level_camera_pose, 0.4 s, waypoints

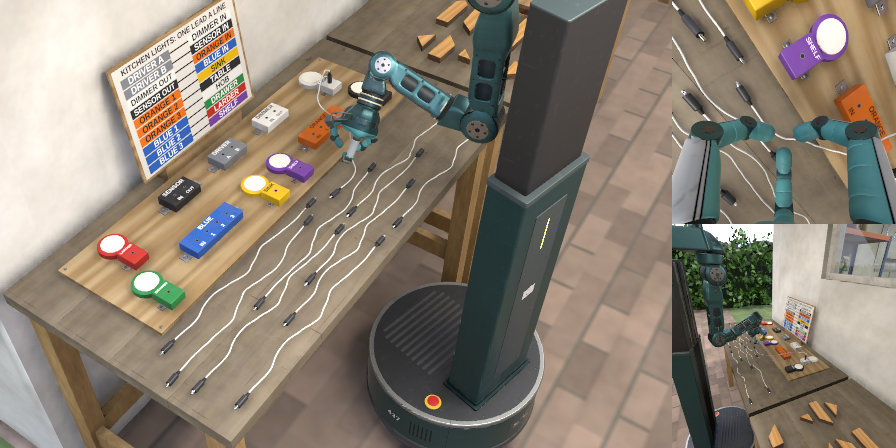R 32 1259 1494, -33 94 9, 12 -6 99, 24, tips 0 -20 137, 18 10 136, -18 10 136. Base. Camera 1346, 1 71 70, 100 -1 0
R508815623467594509512494599024t500500500i500500500m500500500 B500500500

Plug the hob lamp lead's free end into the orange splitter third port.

R509822615500600500513500599024
